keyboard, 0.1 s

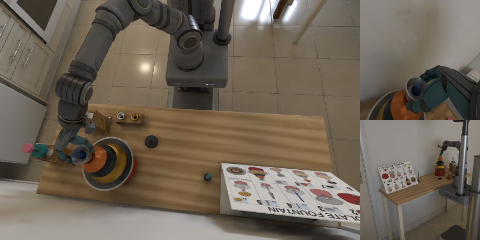R -340 539 92, 15 93 -35, -87 -4 -49, 46, tips 12 8 104, 18 68 105, 4 65 105. Base. Camera 823, -8 94 34, 100 8 0

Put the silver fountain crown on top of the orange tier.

> a3 r6 w3 z21 thumb 0 2 0 index 0 -2 0
